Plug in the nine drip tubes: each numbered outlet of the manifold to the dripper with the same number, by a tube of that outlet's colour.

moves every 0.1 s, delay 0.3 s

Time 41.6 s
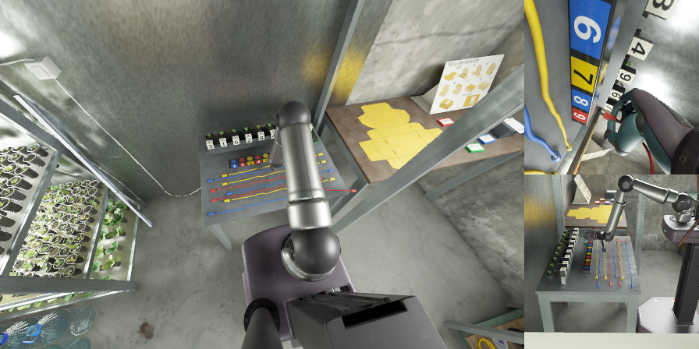C557 R550694424590534527471500596000t518538605i518559607m506545563r490543556l478542551e519589358 E488558

hold
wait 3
R500501499500500499500
R500502498500500498500
R500504498500500497500
R500504498500500497500
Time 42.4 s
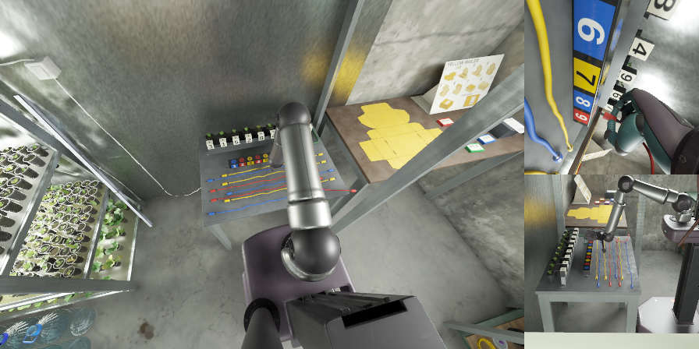C557 R550695424590534527471500596000t518538605i518559607m506545563r490543556l478542551e519589358 E488558

R501504499
R501504499
R501505499
R500505499
R500506499
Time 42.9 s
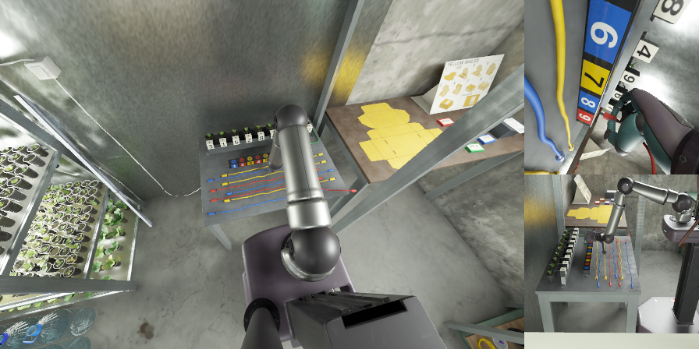C557 R550696423591531527471501596000t518538605i518559607m506545563r490543556l478542551e518592359 E488558

R500506498
R500508498
R500508497
hold
R499506497
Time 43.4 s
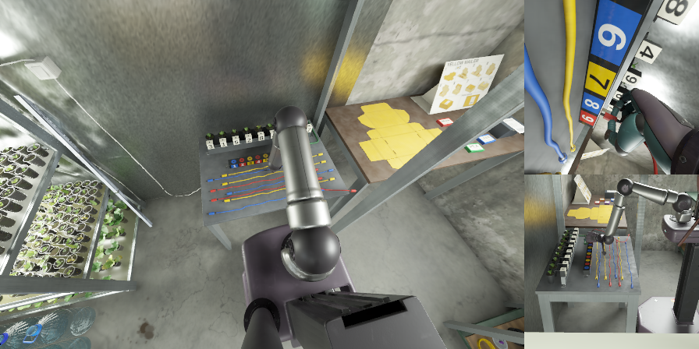C557 R550698424591531527471501596000t517538605i518559607m506545563r490543556l478542551e517594359 E488558

hold
Ri506474479
hold
hold
R500505497501500503500
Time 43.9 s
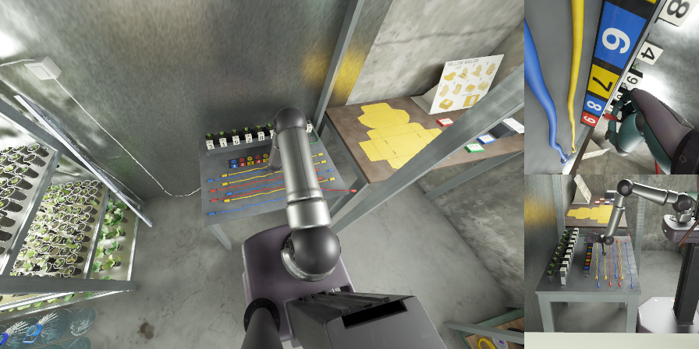C557 R550699424591531527471500596000t516538605i518560607m506545563r490543556l478542551e517595360 E488558

R501506496502500506500
R501508495502500506500
R501510495
R501513494
R501515494
R501516493i506474481
R501517492
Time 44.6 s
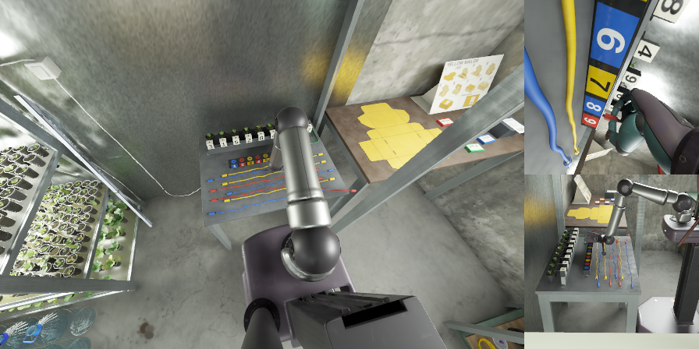C557 R550699424590534528471496596000t516538605i518560607m506545563r490543556l478542551e518594360 E488558

hold
R501515493
hold
hold
hold
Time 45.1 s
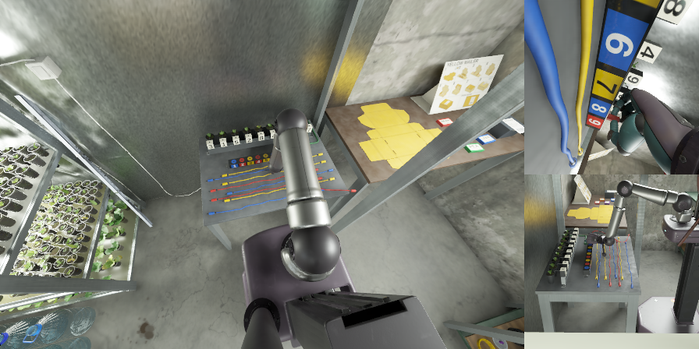C557 R550701424589535529471495596000t513540604i518561608m506545563r490543556l478542551e518597360 E488558

R501504497t505514491i504483490
R501499500t500501499i500498499
R501498501t500498500i500501500
R500497500t500496500i500504500
R492490496t501492501i499506500m500499502r500499502l500499501
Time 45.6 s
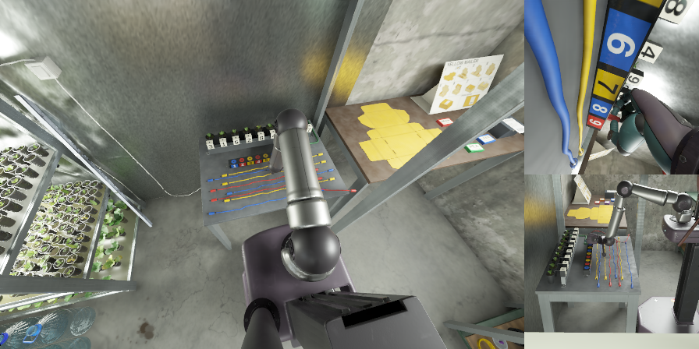C557 R550701424589535528472495596000t513540604i518561608m506545563r490543556l478542551e518597360 E488558

R484481491500500500500t503490502i499506500m500499506r500498503
R481465484499500504500t504493502i500502500r500497505l501498505e498461489
R487450479497500508500i500499500m500500506r500499506e507440481
R502440473495500514500m500500506r500500504l500499503e524423471
R517438469493501519500t501500500r500501503l500500502e537415461
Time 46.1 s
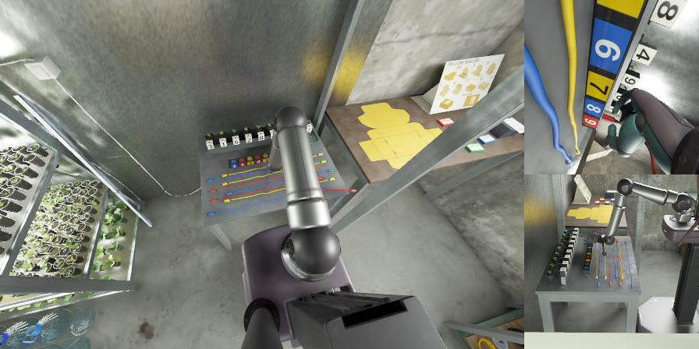C557 R547698422589536528471496596011t514529606i517568608m506544567r490542558l478541552e517593359 E488558

R531444463491501522500r500500502l500500502
R540452458491501524500m500500501r500500502
R547463453491501524500l500500502
R551472450491502524500r500499501
R553481448491502523500r500499501e557461441
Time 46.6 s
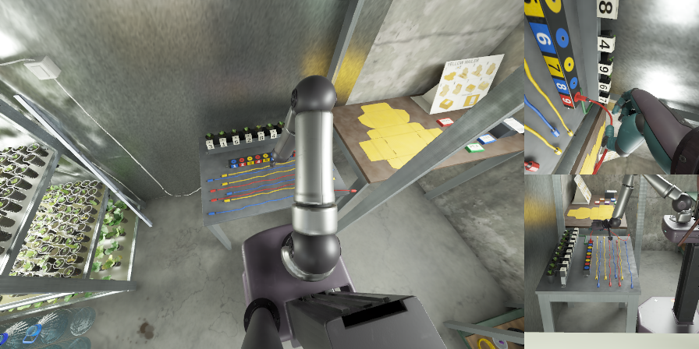C557 R550677411579556524472497596012t517528606i517566608m506544574r490541564l478539557e526565347 E488558

R554488447492502521500l501500501e559471442
R554496446494502516500e557483448
R553502446496502510500e552492455
R551509446498502505500
R550516448499502502500
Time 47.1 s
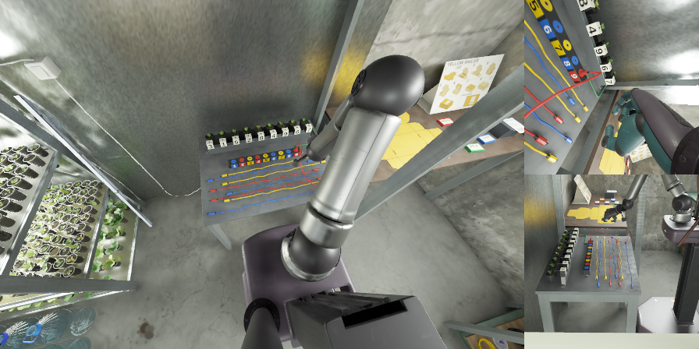C557 R568668391558580516475499597012t517528606i517566608m506544574r490540566l479539559e547544324 E488558

R547526450500502500500
R543535454500502500500
R535542462
R527544470e548538498
R518539480
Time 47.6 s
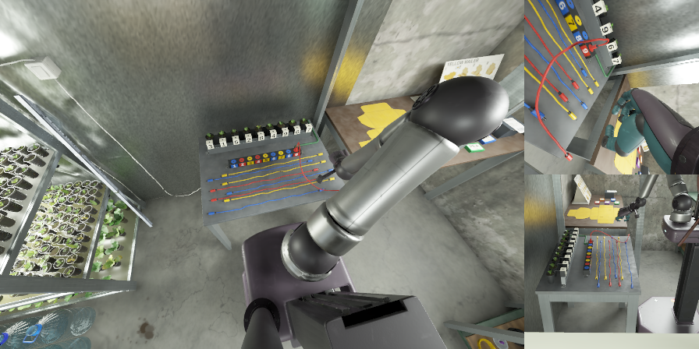C557 R587674369553584512477500597012t517528606i517566608m506544574r490540566l479539560e567544309 E488558

R510531488
R505521494
R502513497
R501508498
R500505499
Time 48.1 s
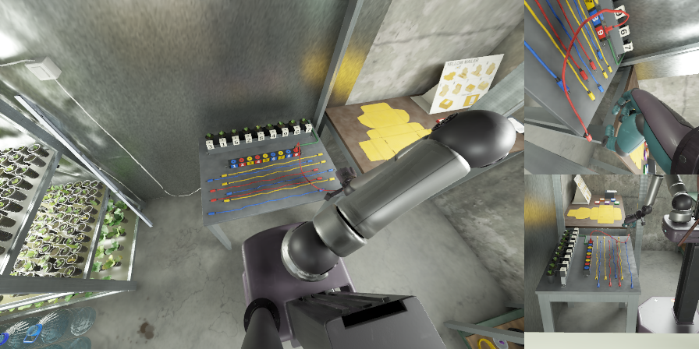C557 R596688360553584512478500598012t517528606i517566608m506544574r490540566l479539560e584558307 E488558

hold
hold
hold
hold
hold
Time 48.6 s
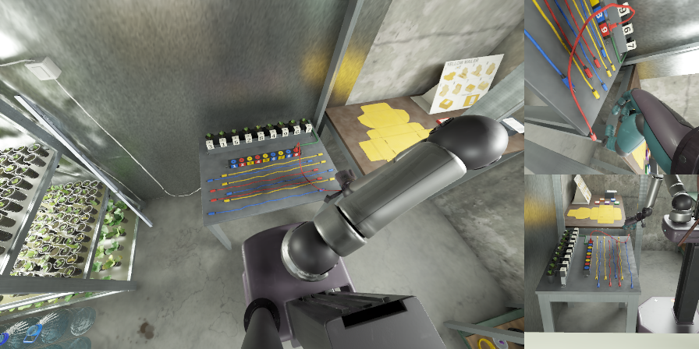C557 R597693359553584511478500598012t517528606i517566608m506544574r490540566l479539560e586561308 E488558

hold
R499499499
R498499499
hold
hold
R499500499
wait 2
R511499498
R523498497500502500500
R538503496500509500500
R545509496500517500500
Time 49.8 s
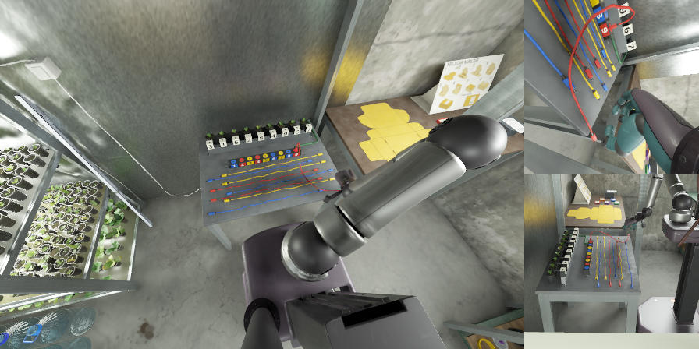C557 R596693359553584511478500598012t517528606i517566608m506544574r490540566l479539560e586561309 E488558

R541518497500521500500e507518512
R532522498500520499500
R519522498500514499500
R509518498
R503513499
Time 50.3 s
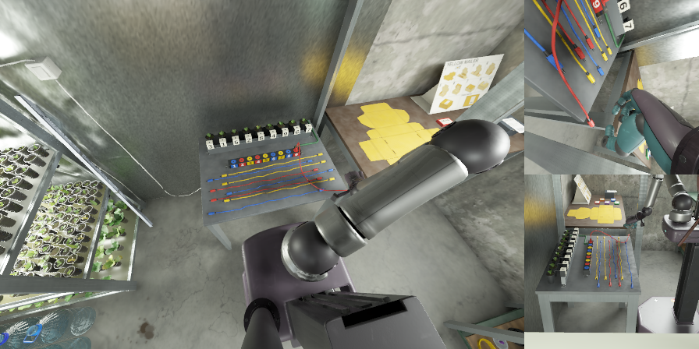C557 R610695357554584504492500600012t517528606i517566608m506544574r490540566l479539560e588564308 E488558

R501508499
hold
hold
R499500500
hold
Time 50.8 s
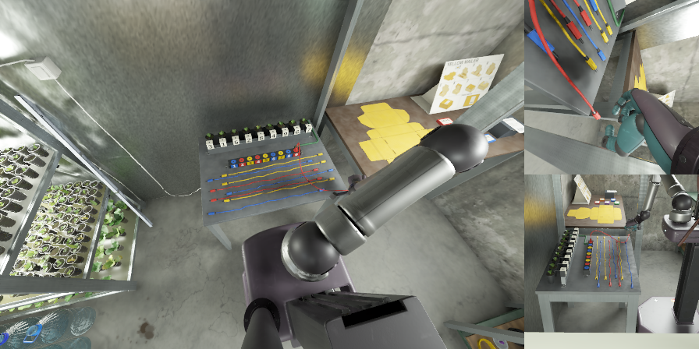C557 R615702357554584497504501600012t517528606i517566608m506544574r490540566l479539560e591570312 E488558

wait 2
R504506504501498503500
R508512508501496506500
R511519511501493509500
R511523510500492510500
R508522506500493508500
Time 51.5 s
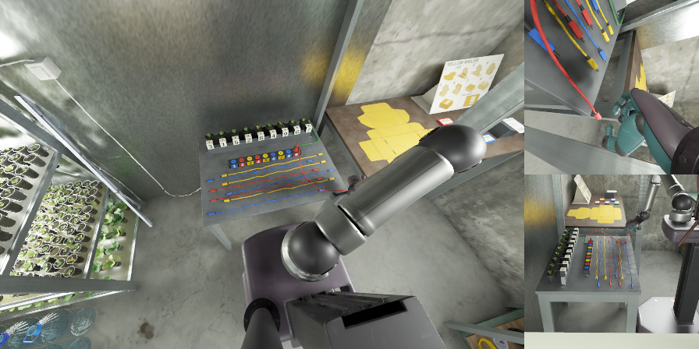C557 R615703357554584498504500600012t517528606i517566608m506544574r490540566l479539560e591571313 E488558

R503520503
R499516501
R498513500
R499510500
R499508499
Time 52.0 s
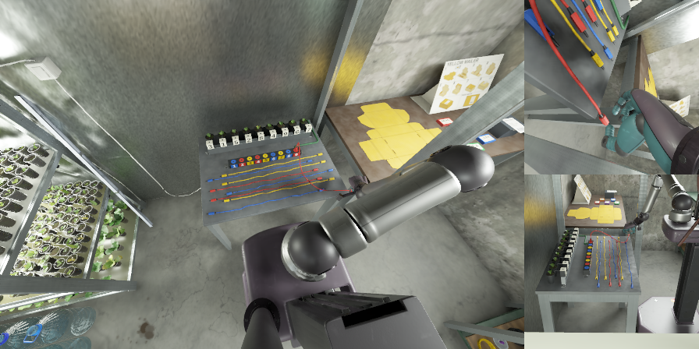C557 R618712361544590502495500600012t517528606i517566608m506544574r490540566l479539560e599580306 E488558

hold
hold
hold
hold
hold
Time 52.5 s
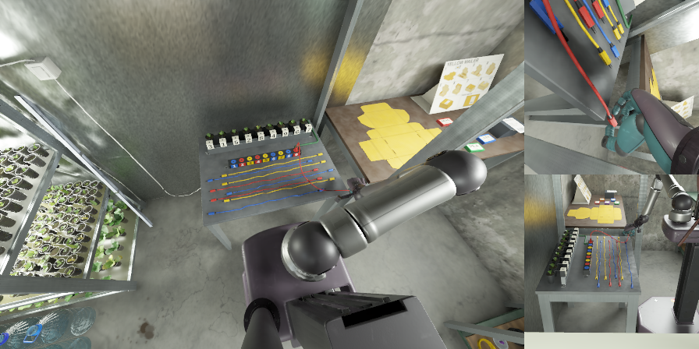C557 R618716361544590503494500600012t517528606i517566608m506544574r490540566l479539560e600584306 E488558

Rt501505500i501495500
R499500500
Rt500504500i500495500
Ri501495500
Rt500501500i501495500
R499499499t500502500i501495500
Rt500500499i500498499
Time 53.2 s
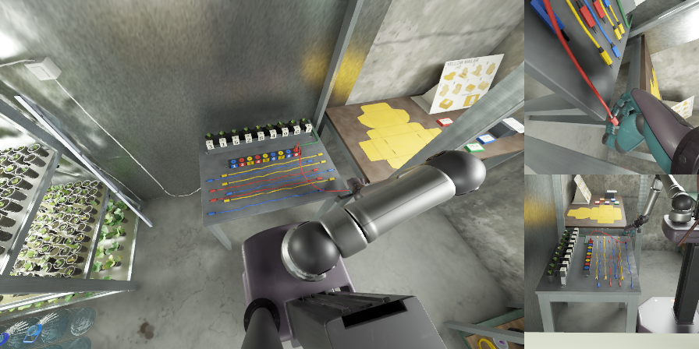C557 R618716361544590503494500600005t518533606i518561608m506544574r490540566l479539560e600584307 E488558

Rt500503497i500496496m500500498r500500498l500500498
Rt501507496i501493495m500500497r500500497
Rt501508496i501493496m500500497l501500497
Rt501508497i502492497m500500497r500500497
Ri502491496m500500497r500500497l501501497
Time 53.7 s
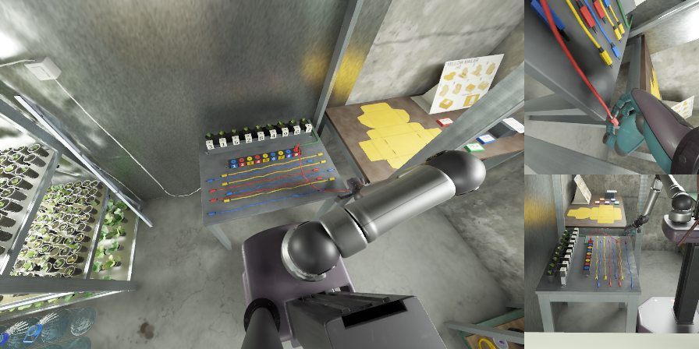C557 R618716361544590503494500600002t518533606i518557607m506544573r490540565l479539559e600584307 E488558

Rt501508497m500500497r500500497
Rm500500497r500500497l500500498
Rm500500497r500500497l500500498
hold
Rm500500497r500501498l500501498
hold
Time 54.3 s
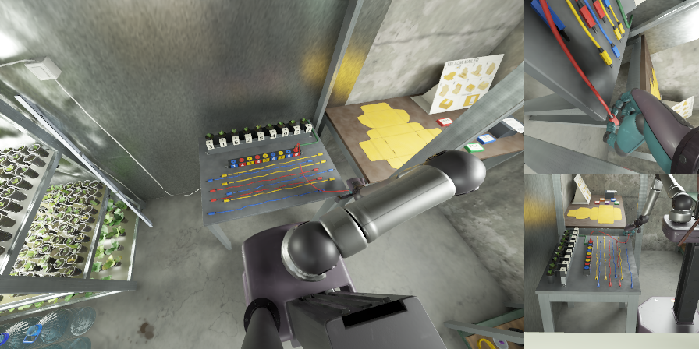C557 R618716361544590503494500600001t518535605i520557608m506544567r491540560l479540554e600584307 E488558

R498498499
R497496499m500501499r499501499l500501499
R496492499
R494489498e498491496
R493487498r500501499
R493487497
R494489498
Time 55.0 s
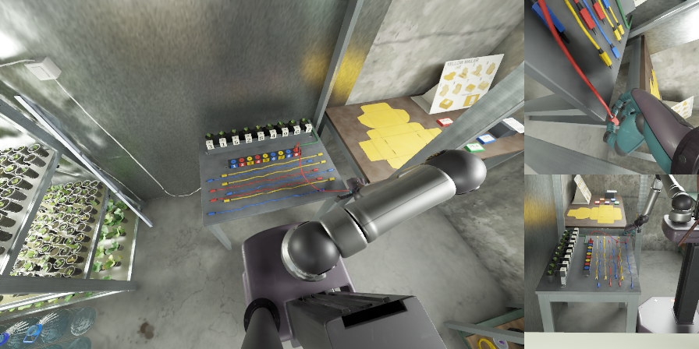C557 R617716361544590503494500600001t518535605i520557608m506545563r490541557l478541551e600583307 E488558

hold
R498496499
hold
hold
hold
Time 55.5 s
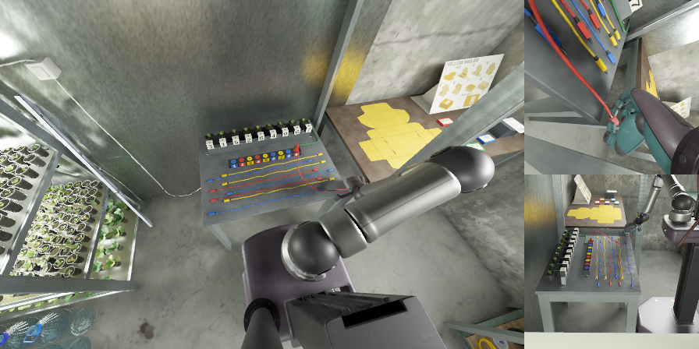C557 R615711360544590503494500600001t518535605i520557608m506545563r490542556l478542551e599579306 E488558

R491499499500500498500
R483499499500500495500
R476500500501500492500
R475501500501500490500
R479503500501500492500
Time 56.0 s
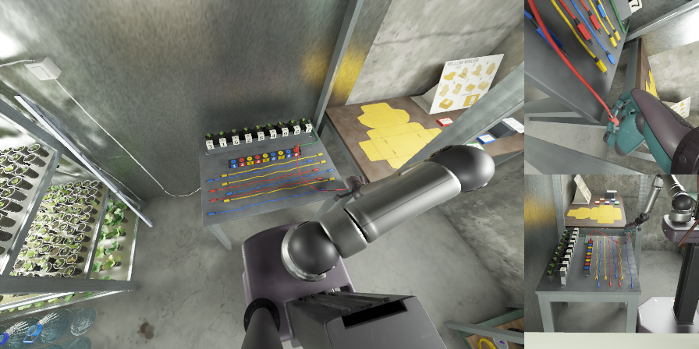C557 R614711360544590503495500600001t518535605i520557608m506545563r490542556l478542551e598579306 E488558

R484505499500500494500
R490506499
R494506500
R497504500
hold
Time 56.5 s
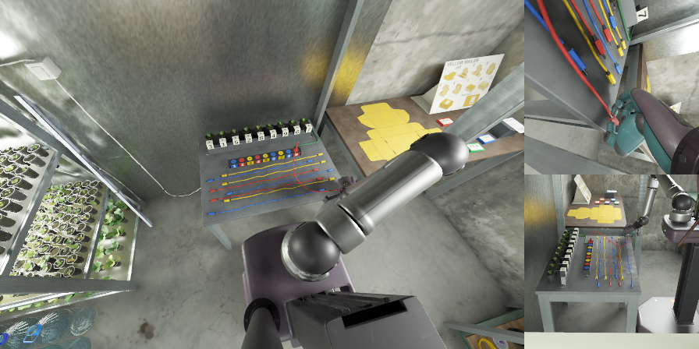C557 R606712361553584503494500600001t518535605i520557608m506545563r490542556l478542551e594580316 E488558

hold
R500499500500500500500
hold
hold
hold
hold
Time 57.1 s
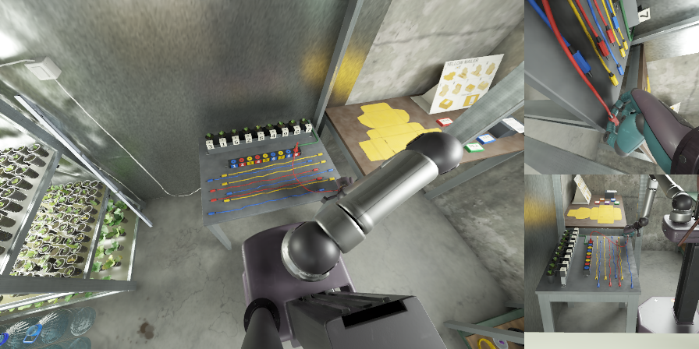C557 R606713361554584504494499600001t518535605i520556607m506545563r490542556l478542551e593581318 E488558

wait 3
Rt502508497r500501500
Rt501504499i500496498
Rt500499500i500500501r500499500
Rt500498500i500502500r500499500
Rt499496501i500504500
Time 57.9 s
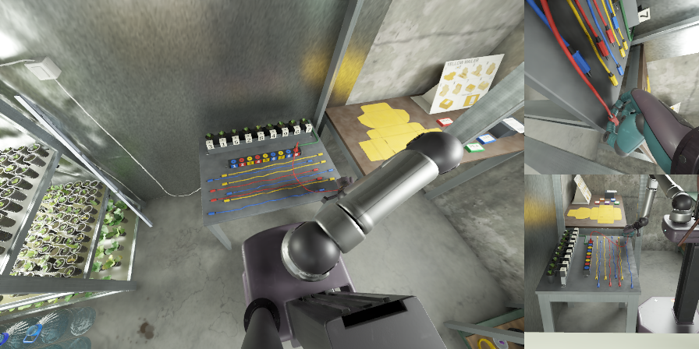C557 R606712361554584503494500600001t518535605i520557607m506545563r490542556l478542551e593581318 E488558

R499500499t499495500i499507500m500499503r500499502l500499501
Rt499495500i498507500m500499507r500499504l500499503
Rt500499500i498506500m500498507l501497504
Rm500500506r500500506l501499505
Ri499500500m500500505l500500503
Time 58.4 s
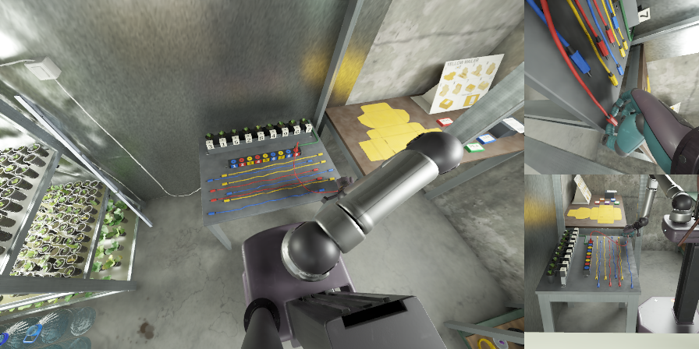C557 R606712361554584503494500600007t518530606i519561608m506544564r490541557l478541551e593581318 E488558

Ri500498500r500500504l500500503
hold
Rr500500502l500500502
hold
hold
R499503499
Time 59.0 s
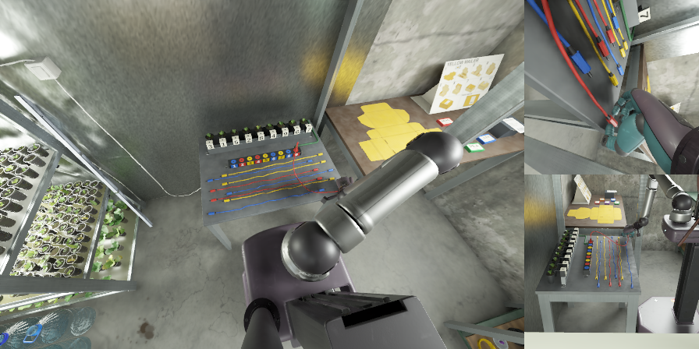C557 R606713361554584503494500600009t518529606i518565608m506543574r490540565l478539559e593581318 E488558

R498506499
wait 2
Ri500500501
hold
Rt501500501
hold
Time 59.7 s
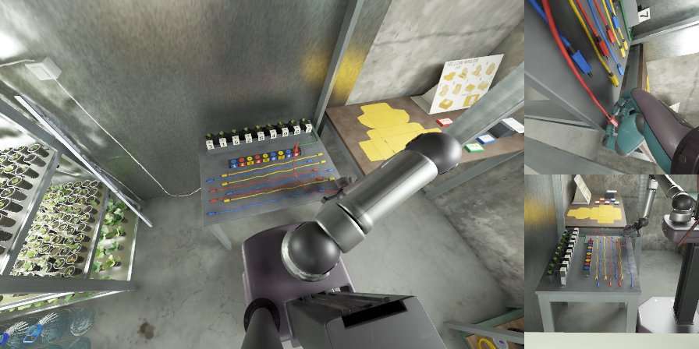C557 R606713361555584504495499600009t517529606i518564607m506543574r490540566l478540559e593582319 E488558

Ri500500502
Rt501504501i501496501
R497503498
R498503498i501496501
Rt500503500i500495500
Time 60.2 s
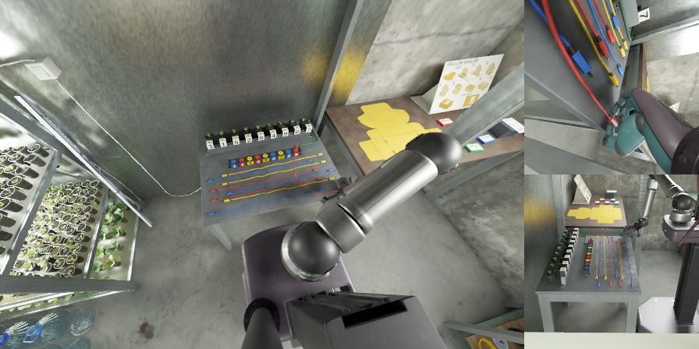C557 R606713361555584504495499600009t517530606i518564607m506543574r490540566l478540559e593582319 E488558

hold
Rt500498500i500495500
Rt501499499i500498499
R498503497t501503498i501495498m500500498r500500498l501500499
R498502497t501508497i501493497m500500497r500500497l501500497
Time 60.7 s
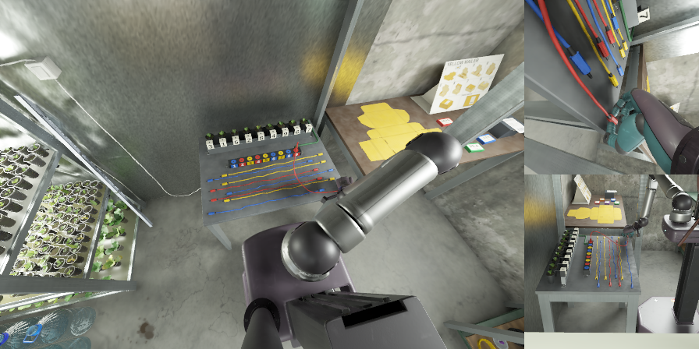C557 R606713361554584504494499600003t517534606i518561607m506543574r490540566l478540559e593582319 E488558

R498499497t501508497i501493497m500500497
R499495498t501508497i501492497m500500497r500500497
R499492498m500500497r500500497l500500498
R500490499t501505498m500500497l500500498
R499491499t500502499i501495498m500500497r499500497l500501498
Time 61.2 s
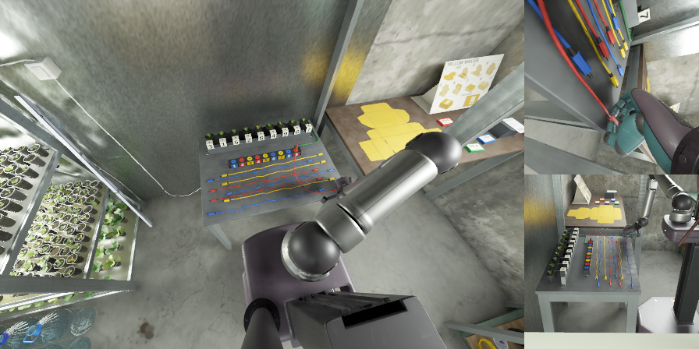C557 R605713361554584504494499600001t517535605i518559607m506543571r491540563l479540557e593582319 E488558

Ri501496498m500500497l500501498
R499497499m500500497r500501497l500501498
Rm500501498r500501498l500501498
Rm500501498
hold
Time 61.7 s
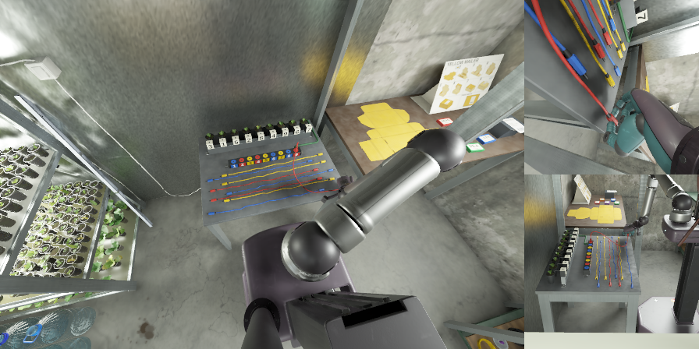C557 R605710361554584503494500600001t517534605i518559608m507543566r490540559l479540554e592579318 E488558

Rr500501499
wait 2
R499488500t501506498i501493497m500500501r500501500
R498476501500501501500t501511495i502489494
R496458505501503504500t501512494i502488492e485461485
R493447508503506507500t502513494i503487492m500501499e481451478
R490440513505510512500r499500499l500500499e477446471
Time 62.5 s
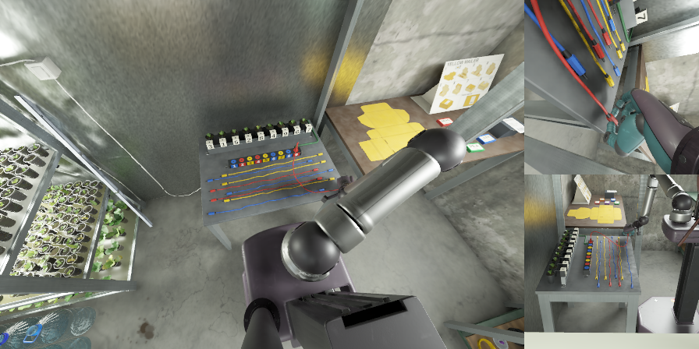C557 R605709361554584503494500600002t517534605i519559608m507544564r490542557l478541552e592578318 E488558

R486438518507513517500
R483442522509516520500t501512494m500500499
R480447525510517522500
R477454529512517523500
R474460532513517523500
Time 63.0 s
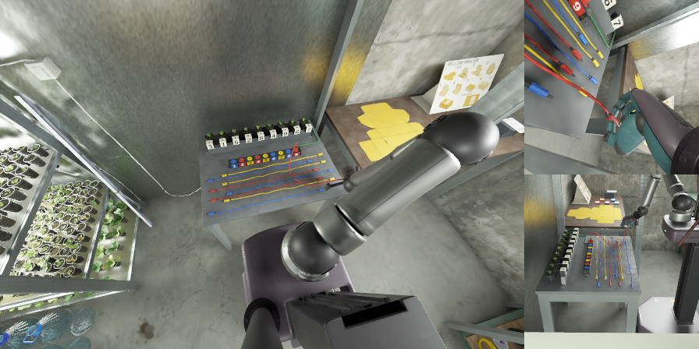C557 R602690365545589503504495600001t518536605i518558608m507545563r490543556l478541551e584560310 E488558

R471466536514517523500
R469471538514517522500
R466476541515517522500e500500503
R465480543515517522500e503505508
R463484544515517522500e507511512
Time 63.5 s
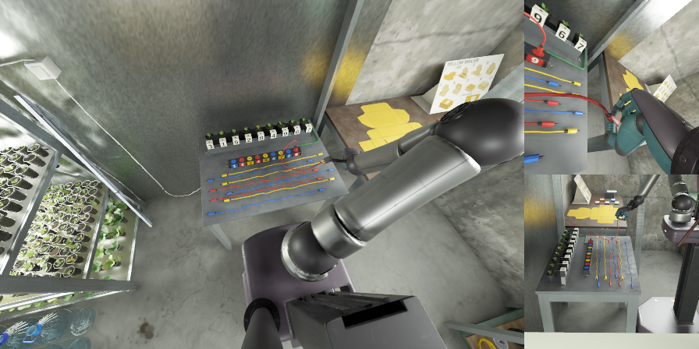C557 R593672377518598511531484594001t518536605i518558608m507545563r489542556l478541551e576548302 E488558

R462487544515517522500
R461490544516517522500
R461493545517517521500
R461496545518517520500
R461498544519517519500
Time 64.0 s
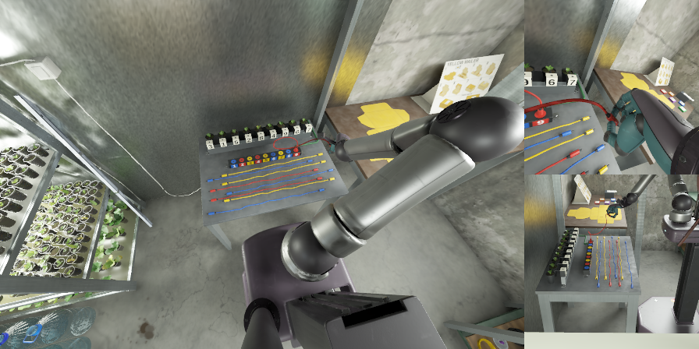C557 R580665394495596528555479581001t517536605i518558608m507545563r489542556l478541551e577550305 E488558

R461500544519517519500e514546536
R461502543519517519500e510551539
R461504542519517519500t501512495i503486491e505554542
R461506541519518518500e498556544
R461507541520518517500e491560546
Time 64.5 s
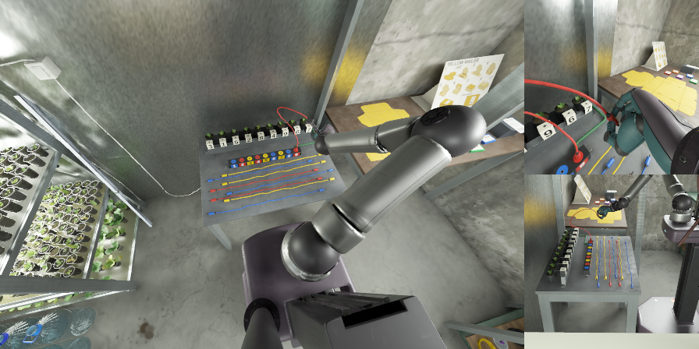C557 R563662415479580556579480558001t517536605i518558608m507545563r489542556l478541551e583563316 E488558

R461510541520518517500e482561547
R460514543520518516500e471563549
R459519544519517514500t502514493i504483489r500501500e461563548
R460528541516514511500t502513494i504485490e455564544
R464534536512511508500t502516493i504482488
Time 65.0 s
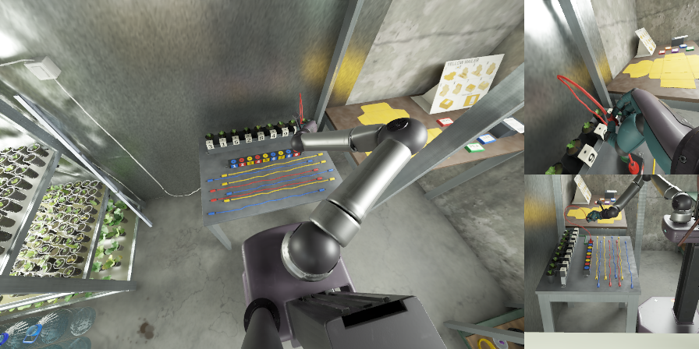C557 R548664434479556580594490532001t517536605i518558608m507545563r489542556l478541551e582586334 E488558

R474535526508507505500t503519490i505480485
R484532516t503521488i505478483
R493525507t504524485i506476480
R497518503t503520489i505479484m500500499r500500499l500501499
R499512501t502516492i504482487m500501498r500501498
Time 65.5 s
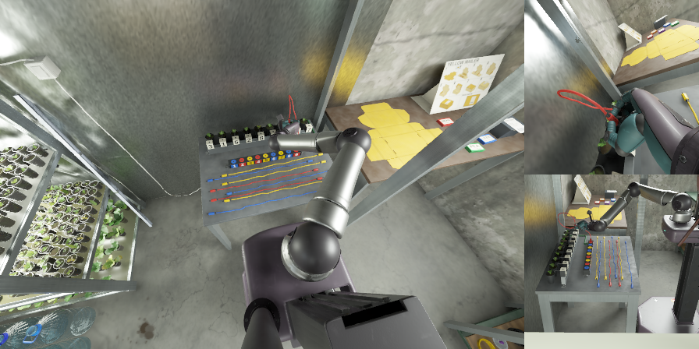C557 R534674451488536593599500513000t517536605i518558608m507545563r490543556l478541551e567609350 E488558

R500508500t502511496i503486491
R500505499
R500503499m500499501r500500501
R500502499
hold
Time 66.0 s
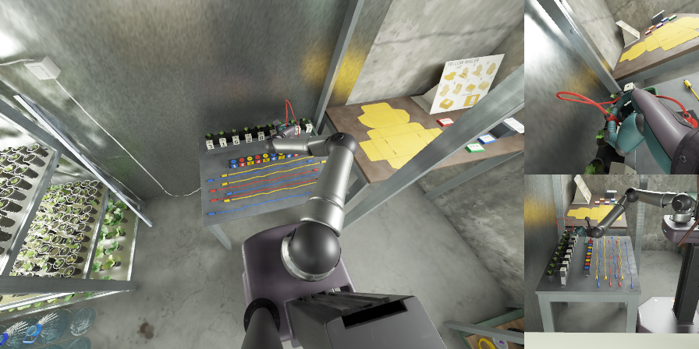C557 R532682453489534593599500511001t517536605i518558608m507546561r490544555l477542550e562616353 E488558

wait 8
R501499499
hold
hold
R500500499502500501500
R500501498503500502500
R501502498504500503500
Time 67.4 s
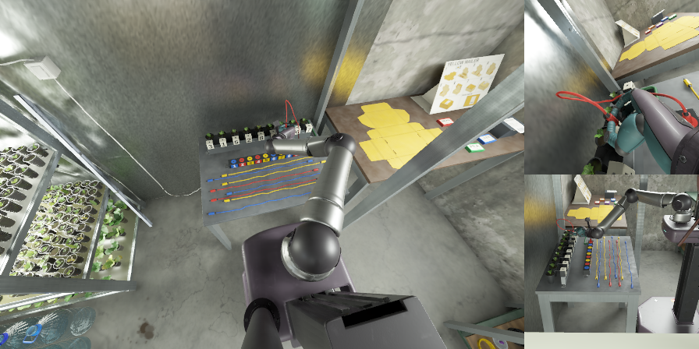C557 R532683453489534593599500511001t517536606i518558608m507545562r490544556l478542550e562616353 E488558

R501503498504500503500
R501504499
R500504499502500501500
R500504499
R500505499
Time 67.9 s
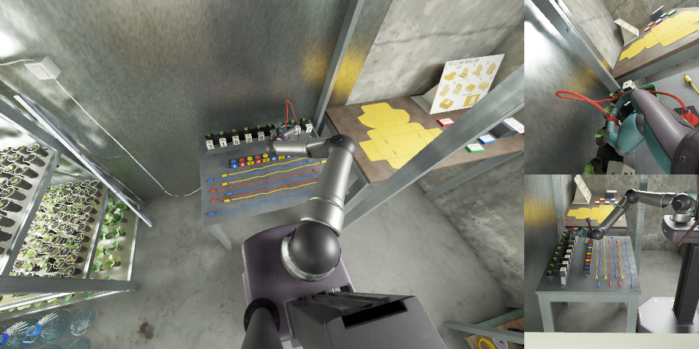C557 R532683453488531594599502511001t517536606i518558608m507545562r490544556l478542550e563618353 E488558

R500505499
R500506499
R499506498
R499507498t501515493i504484488m500500501l501499501
Rt501518491i504481486
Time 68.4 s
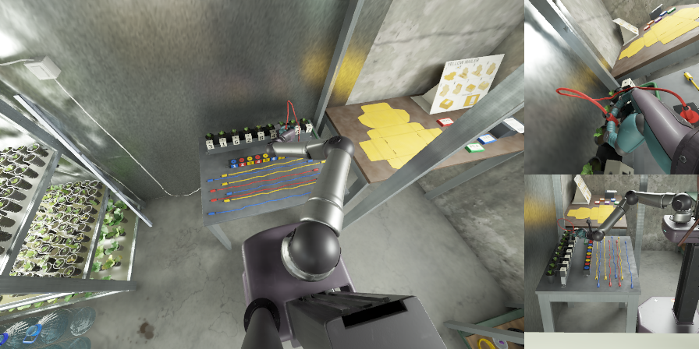C557 R532685453488529595599503511001t518535606i518558608m507545562r490544556l478542550e562620353 E488558

Rt501520489i505479483
Rt502522487i506477481
Rt502525484i506475478
Rt502526483i506474477
hold
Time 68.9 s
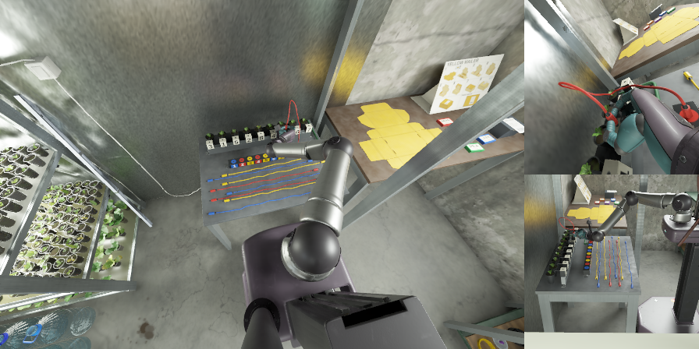C557 R532686453488529595599502511000t519536606i519558608m507545563r490544556l478541551e562621353 E488558

Rt502525484
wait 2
R498502498499500493500
R496501499498500487500
R496500499498500486500
hold
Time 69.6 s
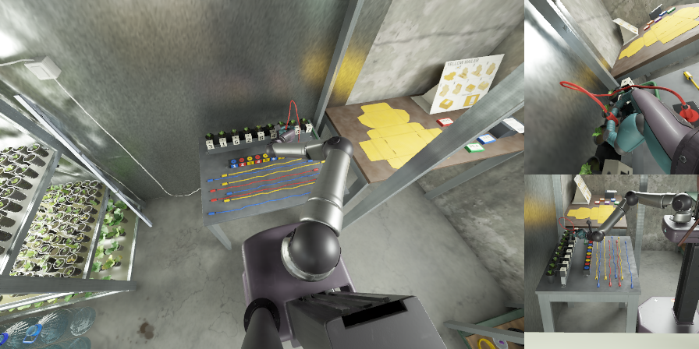C557 R532686453488529595599502511000t519537606i519558608m507545563r490544556l478541551e562621353 E488558

R499502498
R500505498
R499507498
R499510498
R498513498
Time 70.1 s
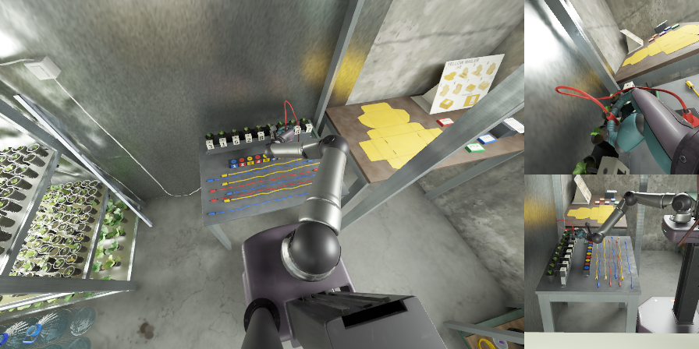C557 R532686453492532594599490511000t518537606i519558608m507545563r490544556l478541551e558620354 E488558

R497515497
R497516497t503525481i506474480
R496518497
hold
hold
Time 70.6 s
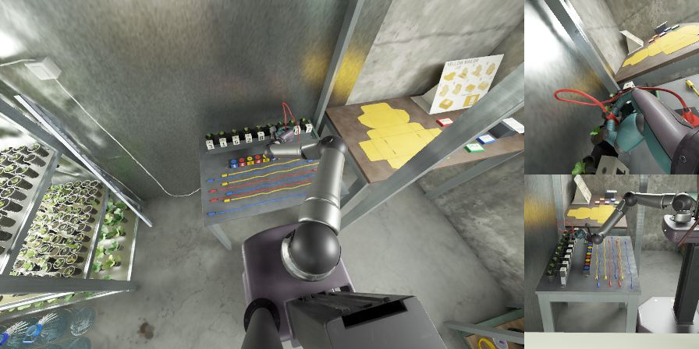C557 R532687454493531595599489511000t519537605i519558607m507545563r490544556l478541551e557621355 E488558

hold
hold
hold
hold
hold
